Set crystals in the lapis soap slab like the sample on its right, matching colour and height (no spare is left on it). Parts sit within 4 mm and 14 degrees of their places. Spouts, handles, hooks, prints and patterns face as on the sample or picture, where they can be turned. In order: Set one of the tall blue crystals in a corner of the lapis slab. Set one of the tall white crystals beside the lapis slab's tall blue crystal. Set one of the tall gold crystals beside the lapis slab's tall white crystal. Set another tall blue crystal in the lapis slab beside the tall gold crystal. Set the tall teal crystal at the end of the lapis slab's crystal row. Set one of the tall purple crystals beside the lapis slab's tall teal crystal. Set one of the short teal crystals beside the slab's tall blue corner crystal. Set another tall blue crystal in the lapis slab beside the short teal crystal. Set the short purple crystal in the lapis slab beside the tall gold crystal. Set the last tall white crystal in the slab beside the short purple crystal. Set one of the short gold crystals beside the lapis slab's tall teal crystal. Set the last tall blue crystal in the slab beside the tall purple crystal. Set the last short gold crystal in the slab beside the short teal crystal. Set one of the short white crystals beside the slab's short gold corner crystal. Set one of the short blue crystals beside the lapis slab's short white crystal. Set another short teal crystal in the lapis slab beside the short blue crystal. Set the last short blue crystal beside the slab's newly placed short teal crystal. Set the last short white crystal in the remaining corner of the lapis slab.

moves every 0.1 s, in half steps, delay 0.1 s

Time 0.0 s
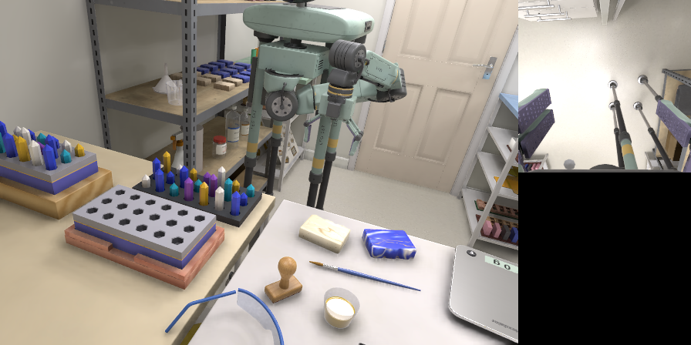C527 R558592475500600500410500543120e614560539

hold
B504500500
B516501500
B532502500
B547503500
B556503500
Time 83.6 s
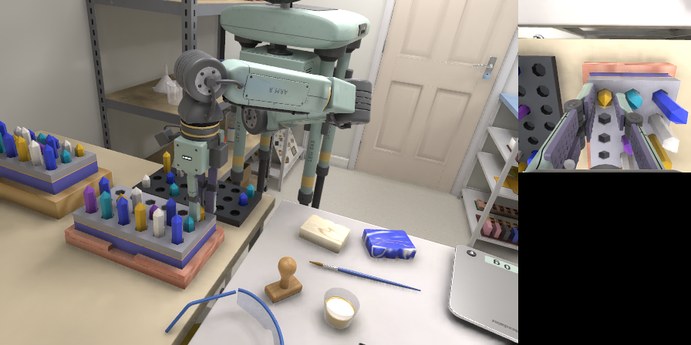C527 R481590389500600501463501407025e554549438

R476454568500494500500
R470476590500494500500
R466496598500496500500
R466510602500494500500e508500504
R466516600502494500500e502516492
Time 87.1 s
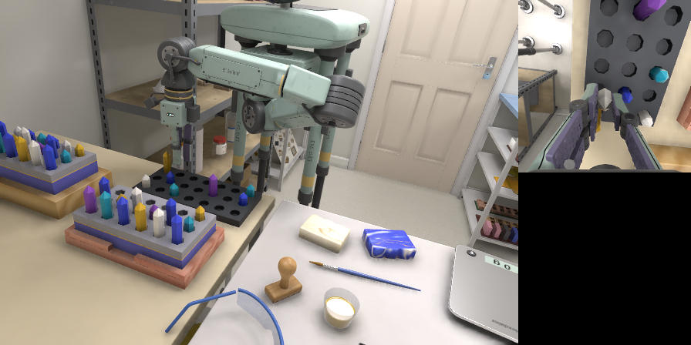C527 R460594447500600500474500403016e548549434

R524476394500506500500
R524484392498506500500
R522486392498506500500
R522488392498506500500
R524492392498506498500e496492502
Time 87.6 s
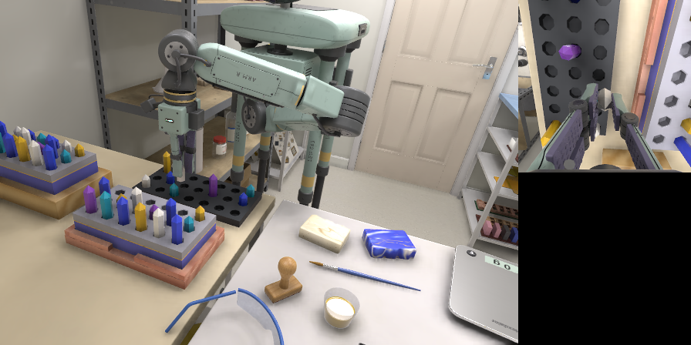C527 R466588420499600501469501405016e552554434

R524494392498506498500e494478506
R524494394498506500500e488484500
R518498414498506500500
R512506438496506500500
R506504468
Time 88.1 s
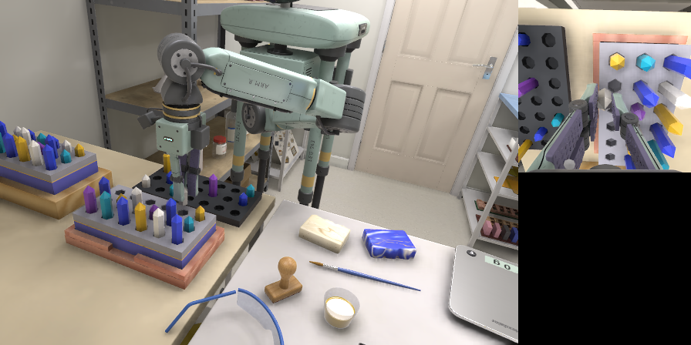C527 R472587395500600501464501407016e549552434

hold
hold
hold
R498508500
R498516500500502500500
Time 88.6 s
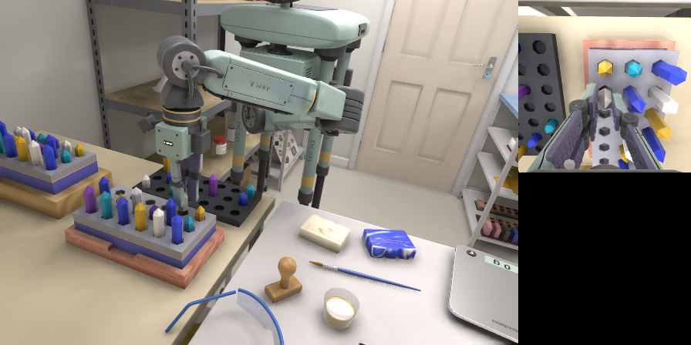C527 R472587393500600500463500407016e549553433

R498524500
R498526500
R500520500
R500512500500500500510
R500504500500500500504
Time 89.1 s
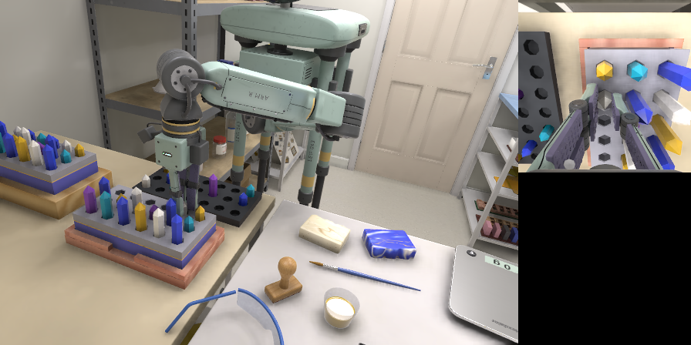C527 R472593393500600500462500407016e550555433

R500504500
hold
hold
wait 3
R500470500
R504444504500498500500
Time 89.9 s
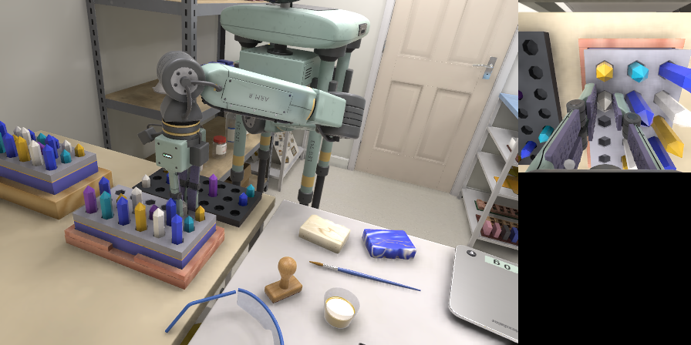C527 R472593393500600500462500407021e550556433

R524440526500490500500
R548456550500480500504
R566482566500476500500
R570506572502474500500
R570528574502474500500
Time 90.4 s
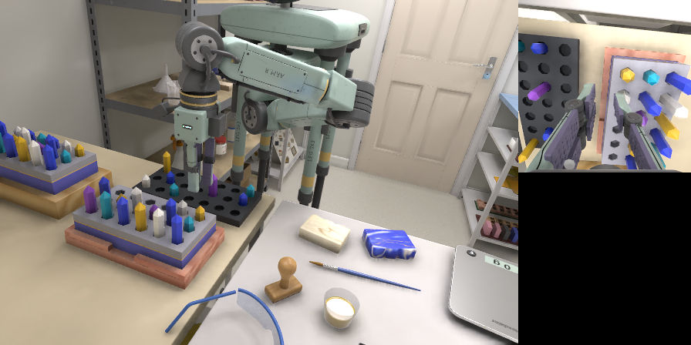C527 R480582401500600499473499404025e557550439

R568538570502474500500
R566544568502476500500
R562548564502476498500
R546546550502478500500
R530538532502480500500
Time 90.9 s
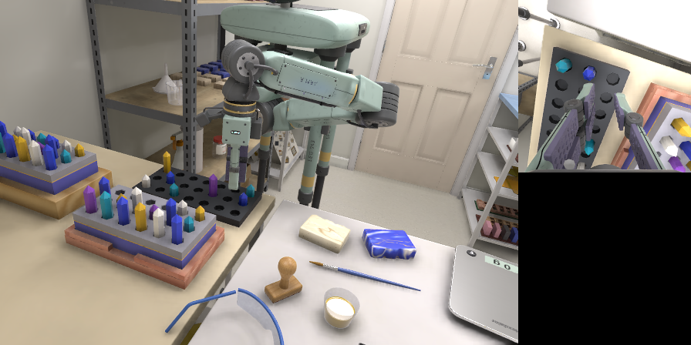C527 R497591419500600499495499400025e577554454

R514522514
hold
hold
R500500500
R500504500500498500500
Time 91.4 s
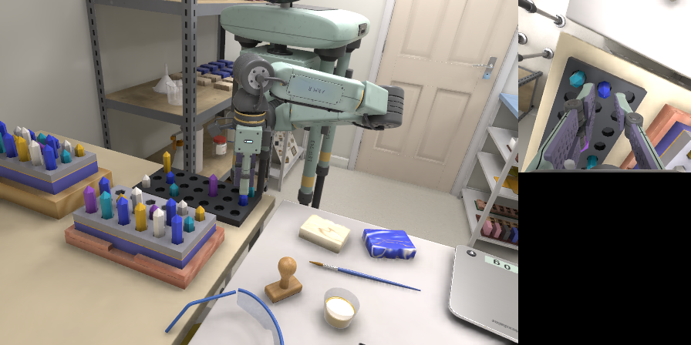C527 R501596423500600500504500400025e582556458

R500524500500488500500
R500542502500480500500
R502540502
R500526500500494500488
R500512500
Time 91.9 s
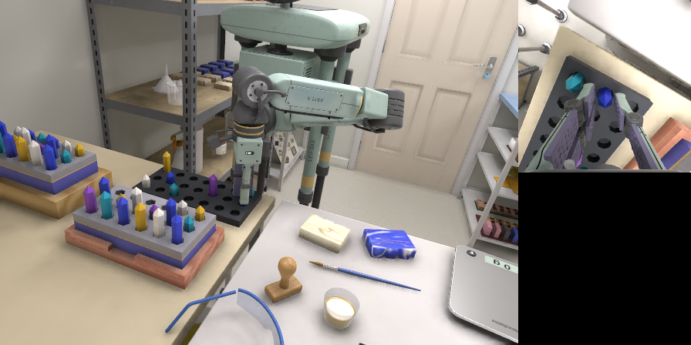C527 R501603423500600500513500401025e583558459

R500506500
R500502500
hold
hold
R500502500500500500495
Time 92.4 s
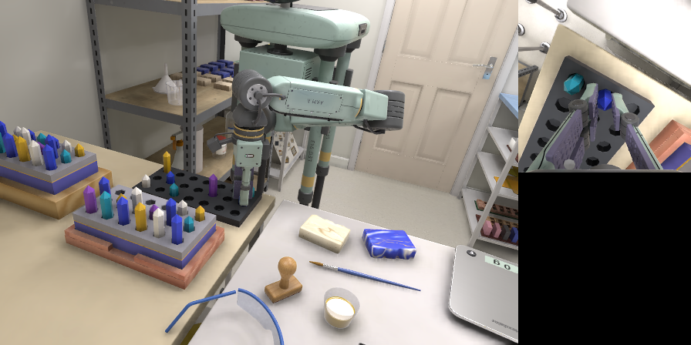C527 R501605423500600500514500401017e583559459

hold
hold
R500472500
R496444496500502500500
R472434480500512500500
R444444460500522500500
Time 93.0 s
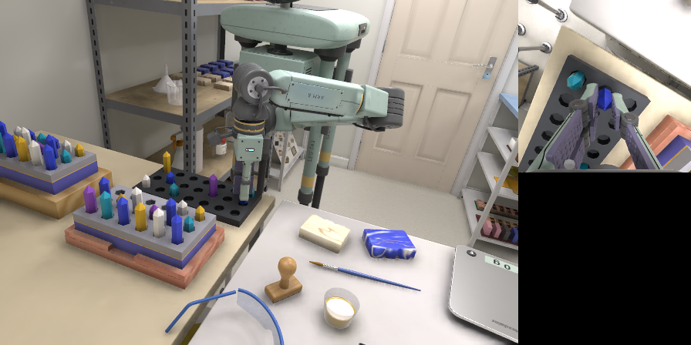C527 R501599423500600500513500401016e582556459

R422460444500528500500
R418474440500528500500
R414478438500530500500
R414484440498530500500
R414488438498528500500
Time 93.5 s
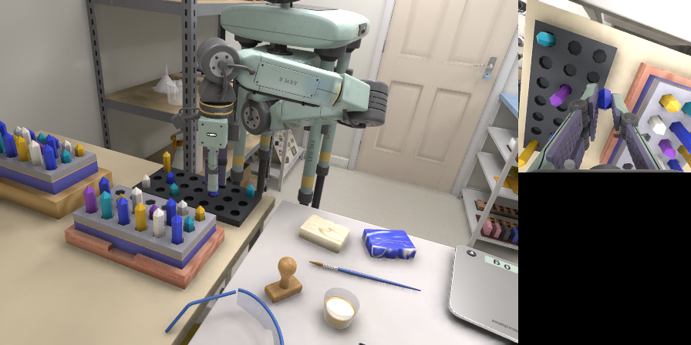C527 R483589410500600501490501400016e563551443

R414492440498528502500
R432500452498528502500
R454504466498526502500
R476504480498518500500
R492502494
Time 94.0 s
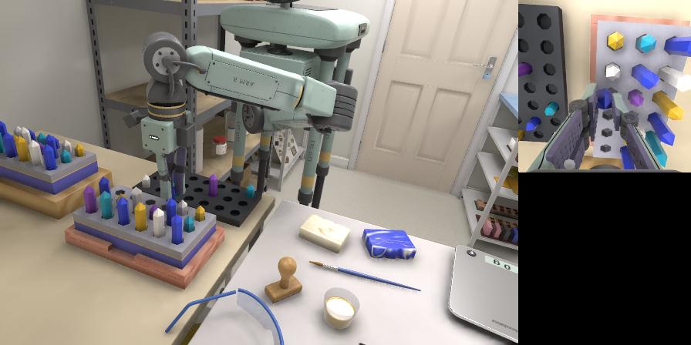C527 R464587397500600501466501406016e544551432

hold
hold
hold
hold
R500508500
R500516500
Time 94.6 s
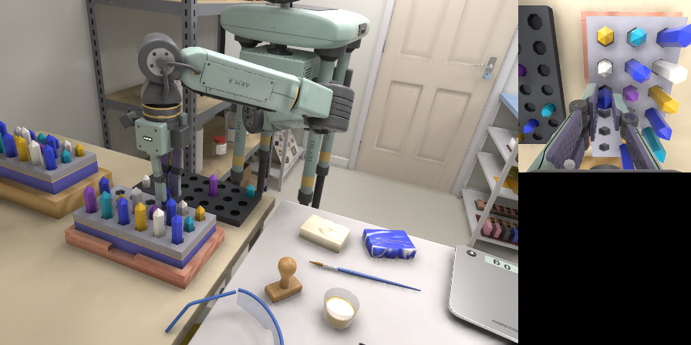C527 R463588396500600500463500407016e543552431

R500524498
R502526500
R502520500
R500510500500500500510
R500504500500500500508
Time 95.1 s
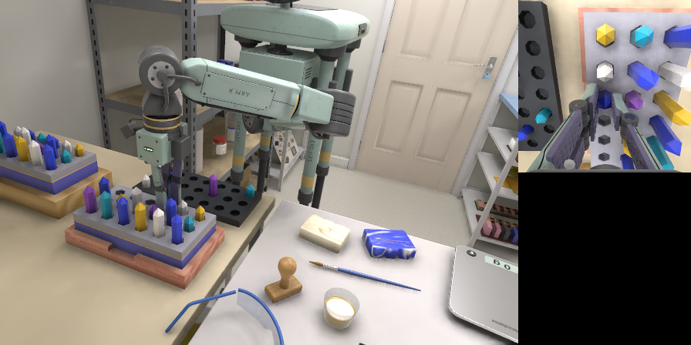C527 R463593396500600500463500407016e544554431

hold
hold
hold
hold
R500470502500502500500
R500440508500506500500
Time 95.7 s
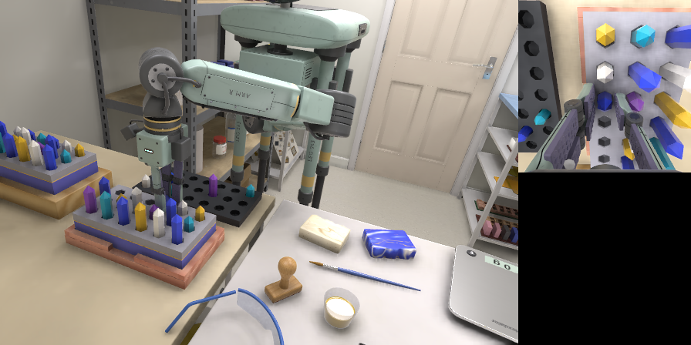C527 R464593396500600500463500407025e544554430

R496434538500518500500
R494454570500528500500
R492490592500534500500
R490524600500536500500
R490552598500538500500
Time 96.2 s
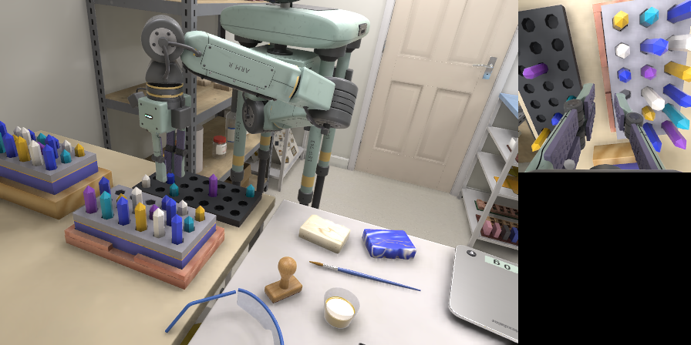C527 R462582408500600500448500415025e545549433

R492562586502536500500
R494560566502532500500
R496548540502526500500
R498528518502516500500
R500510506502506500500
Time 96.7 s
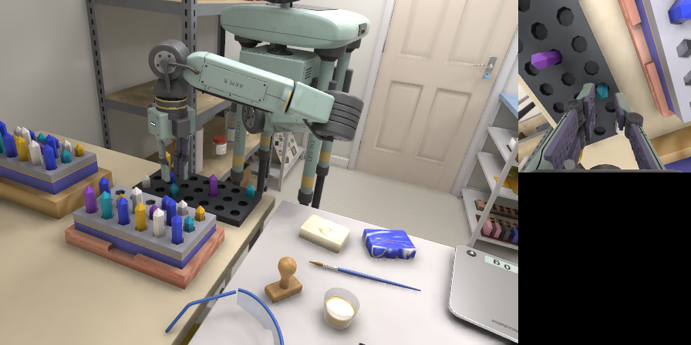C527 R460595427500600499425499434025e548557431

hold
hold
R500524500500502500500
R500544500
R500542500
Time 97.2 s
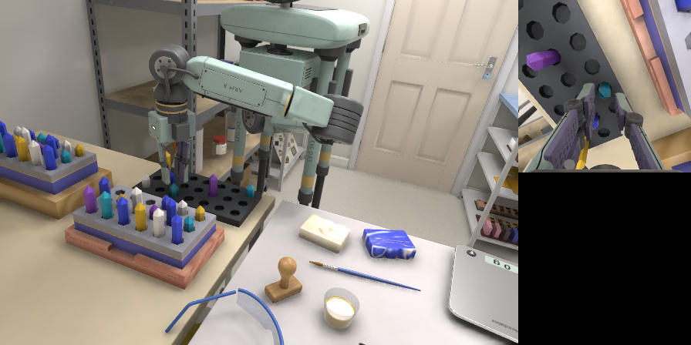C527 R460598428500600500423500436025e548558431

R500526500500500500488
R500512500
R500506500
hold
hold
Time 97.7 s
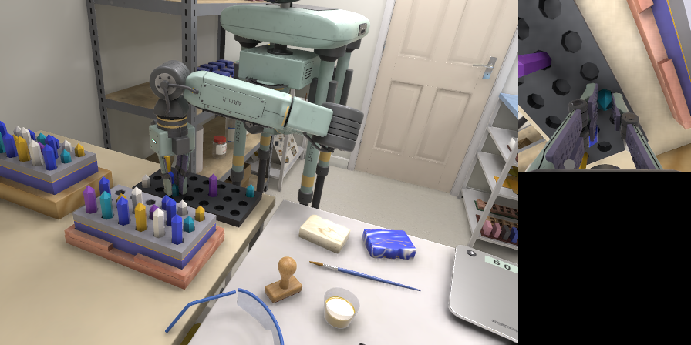C527 R460604428500600500423500437017e549561430

R500502500
R500502500502500500495
hold
hold
R500476500
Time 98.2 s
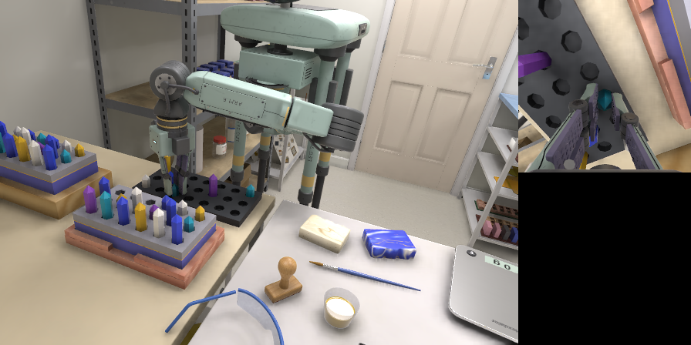C527 R460604428500600500423500436016e549562430

R500452496500498500500
R496436476498486500500
R490436452500474500500
R484448432500466500500
R482462420500464500500
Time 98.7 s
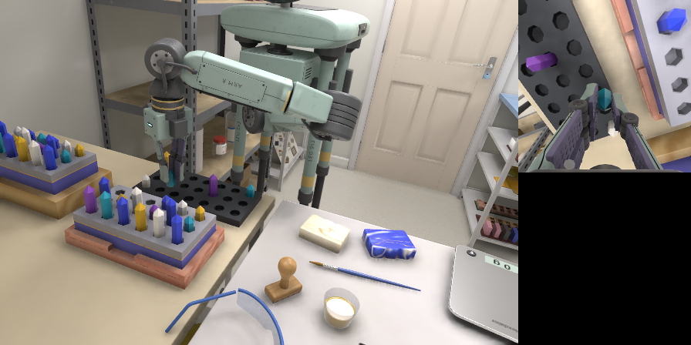C527 R459592421500600501431501428016e547556431

R482476414498464500500
R482484412498464500500
R486496430498466500500
R490504452498468500500
R496506474498478500500
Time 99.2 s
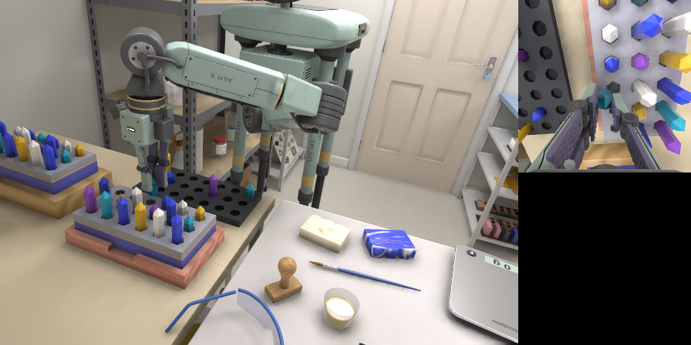C527 R455587402500600501457501410016e538551430

hold
hold
hold
hold
R500508500
R498516500
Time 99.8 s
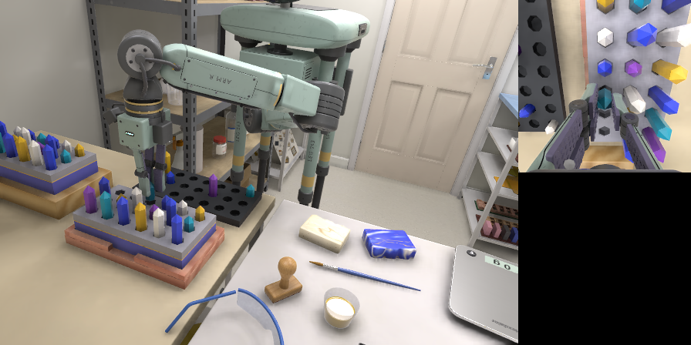C527 R455588400500600500463500407016e537551429

R500524500
R500524500
R500518500
R500512500500500500510
R500504500500500500504
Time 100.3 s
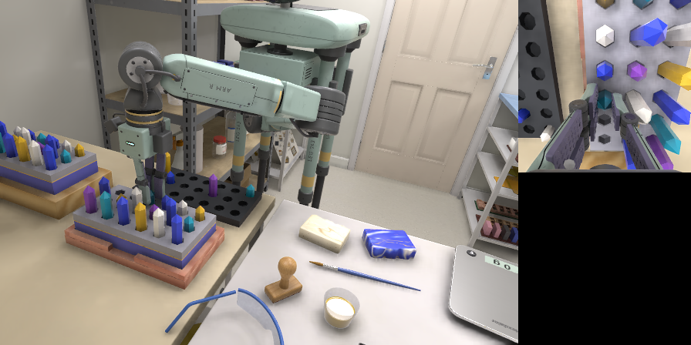C527 R455592400500600500463500407016e537553429

R500504500
hold
hold
hold
hold
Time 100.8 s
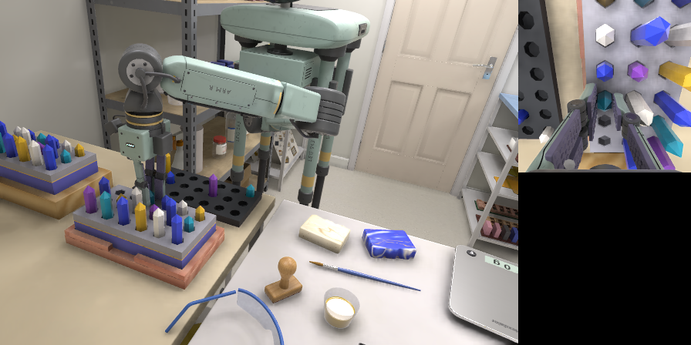C527 R455593400500600500463500407021e538553429

hold
hold
R500472500
R500446506500502500500
R500438536500510500500
R502458566500518500504
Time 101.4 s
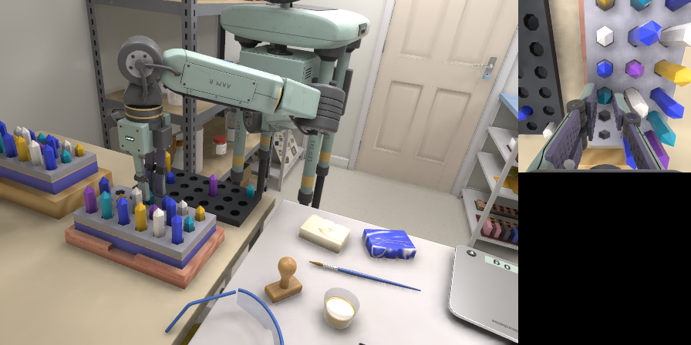C527 R455588400500600500463500407021e537551429

R502488588500524500500
R502512596500524500500
R502530598500524500500
R502538596502524498500
R502544596502524500500
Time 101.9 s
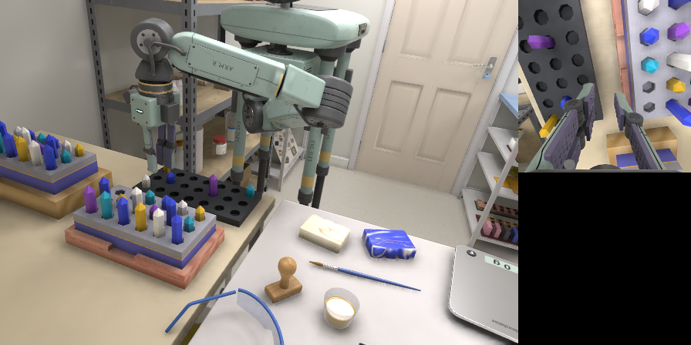C527 R455585421500600499446499416025e542549432

R502548592502524500500
R502542570502522500500
R500532546502520500500
R500518522502512500500
R500508510502506500500
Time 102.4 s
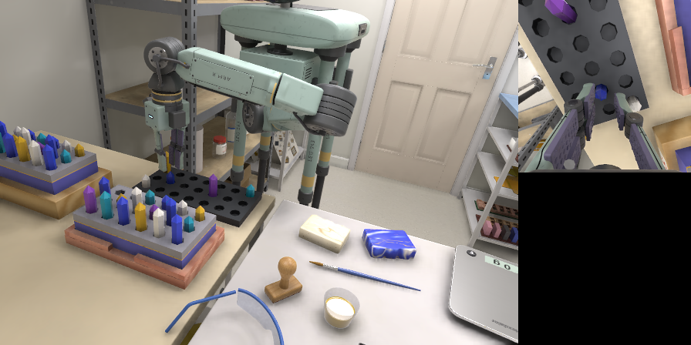C527 R455596441500600499430500428025e543553431

hold
R500500500
R500504498
R500522500
R498540502
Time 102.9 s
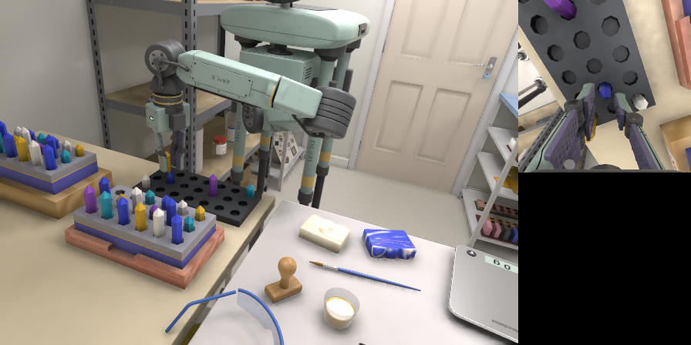C527 R455597442500600500428500430025e543554430

R500540500
R500526500500500500488
R500514500
hold
hold
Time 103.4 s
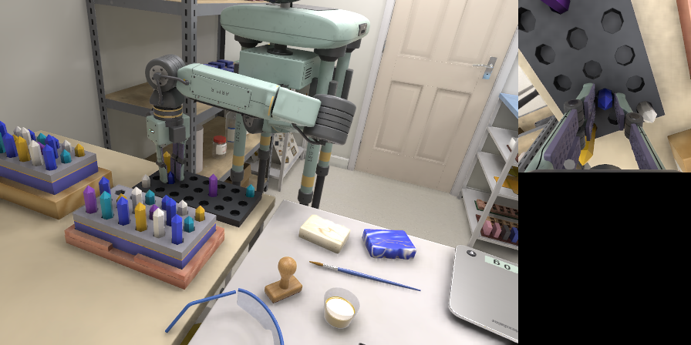C527 R455604442500600500428500430025e543557429

hold
hold
hold
hold
hold
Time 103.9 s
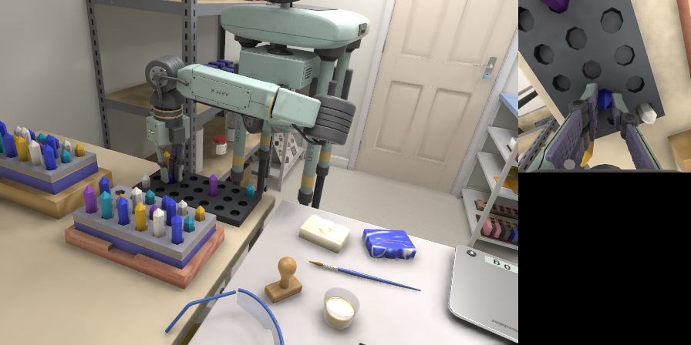C527 R455605442500600500428500430017e543558429

R500468500500500500495
R498438494500498500500
R490430460500488500500
R482444422500478500500
R476460398500472500500
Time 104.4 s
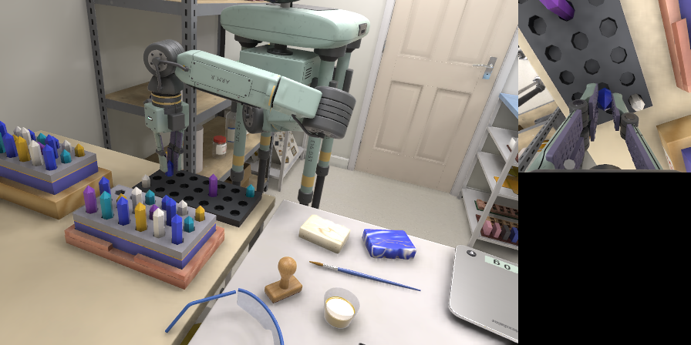C527 R454595439500600500431500428016e542553430

R472470390498470500500
R472480386498470500500
R474486390498470500500
R478496410498470500500
R484502438496472500500
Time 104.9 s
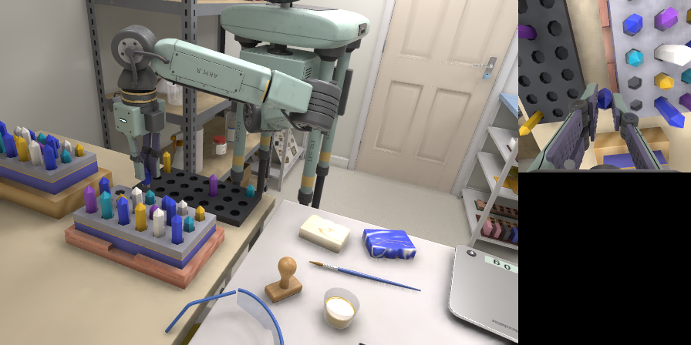C527 R448587411500600502451502413016e533550429

R492504468496482500500
R498502488
hold
hold
R498508500
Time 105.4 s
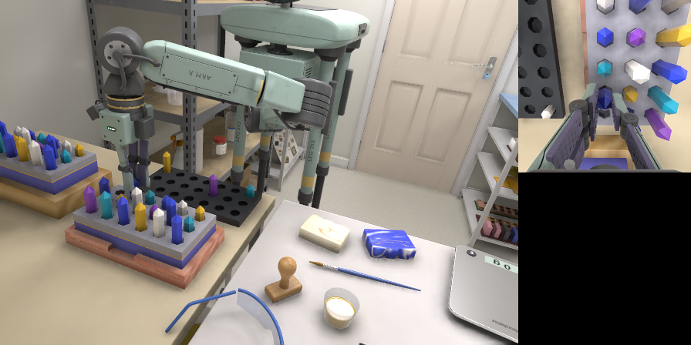C527 R446587403500600500463500407016e530550428

R498516500
R500524500
R500526500
R500520500
R500512500500500500510
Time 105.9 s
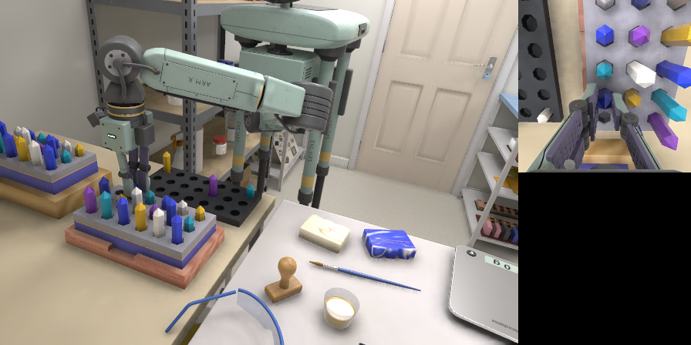C527 R446592403500600500463500407016e530551427

R500504500500500500508
hold
hold
hold
hold
R500470500
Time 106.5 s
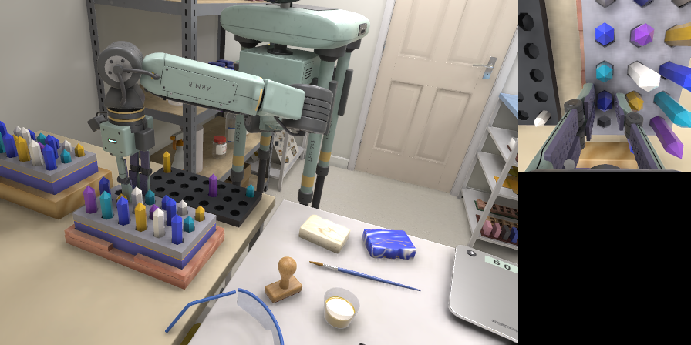C527 R446593403500600500463500407025e530552427

R500442506
R496436538500488500500
R492460572500476500500
R488492596500468500500e512466520
R490522602500468500500e512492506
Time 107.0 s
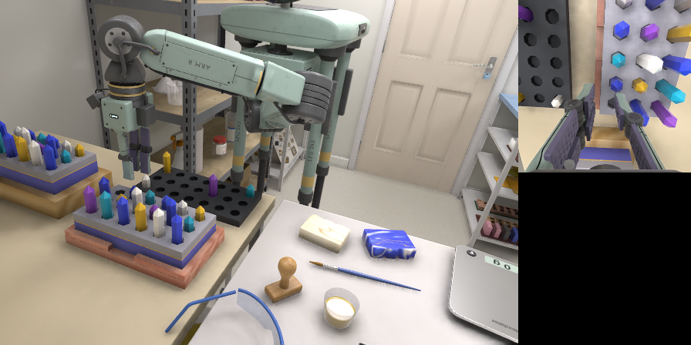C527 R445583410500600500471500404025e530546430

R490546600500468500500e506518492
R490558590502468500500
R492558566502472500500
R496548540502478500500
R498528516
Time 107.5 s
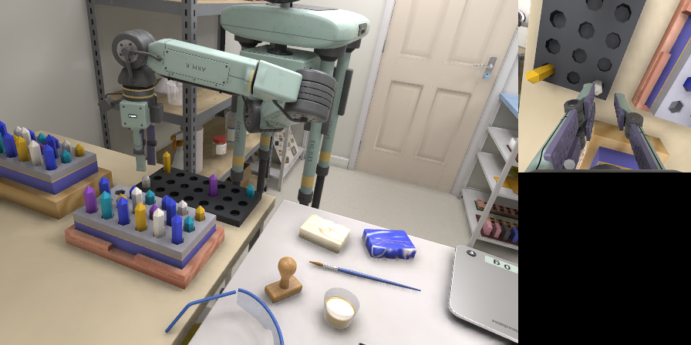C527 R442593433500600499498499400025e531546430

R500510504
hold
R500500500
R500504500
R500524500
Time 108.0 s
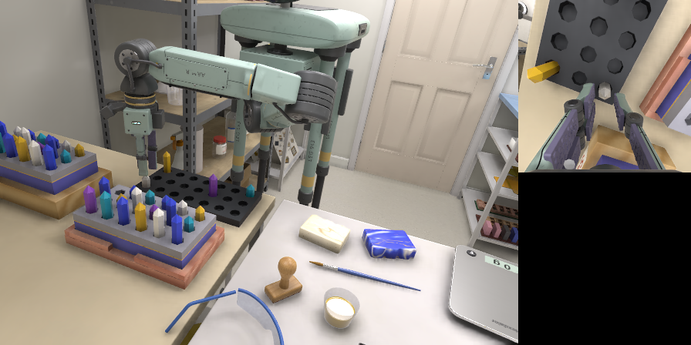C527 R442596435500600500503500400025e532547430

R500542500
R500540500500498500500
R500526500500498500488
R500514500
hold
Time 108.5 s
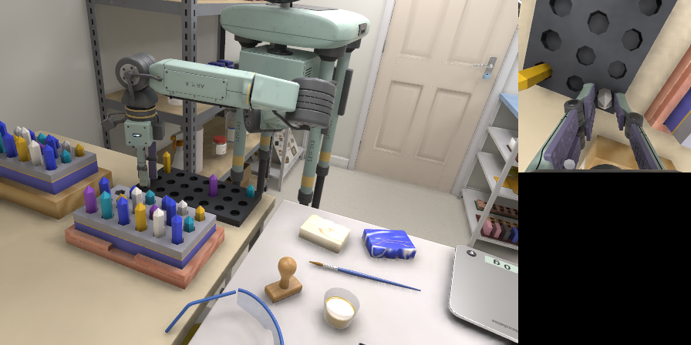C527 R442604435500600500504500400024e532549429

hold
R500500500
hold
R500500500500500500495
hold
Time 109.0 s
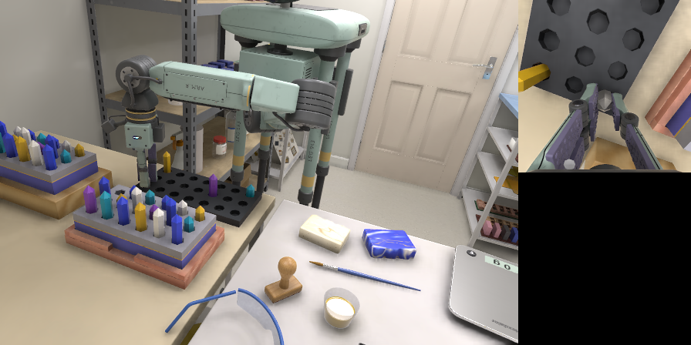C527 R442605435500600500504500400017e532550429

hold
R500476500
R498450496500502500500
R496434476500512500500
R492436452500522500500
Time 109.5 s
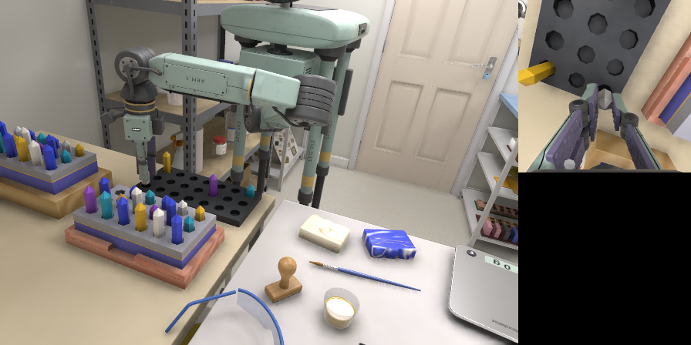C527 R442598435500600500502500400016e532548429

R488450428500528500500
R484462418500530500500
R484476412498528500500
R484486412498528500500
R488498428498528500500
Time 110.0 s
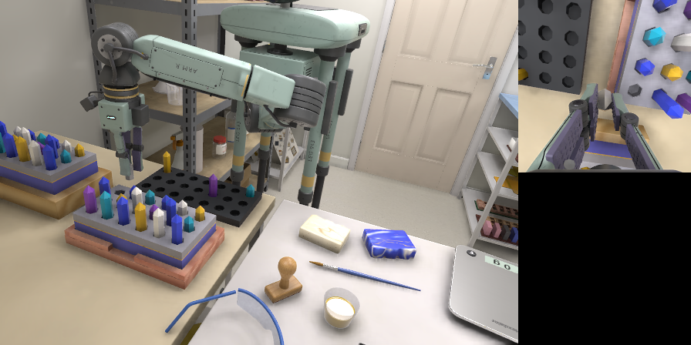C527 R439587415500600501478501402016e526548428

R492504450498528500500
R496506476498518500500
hold
hold
R500500500
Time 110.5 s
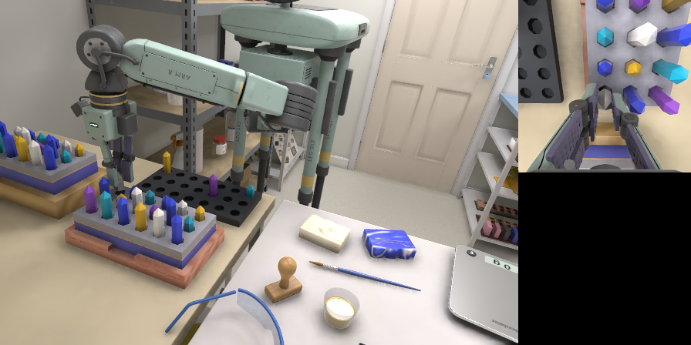C527 R437588407500600500463500407016e522551426

hold
R500508500
R500516500
R500522500
R500524500
R500520500
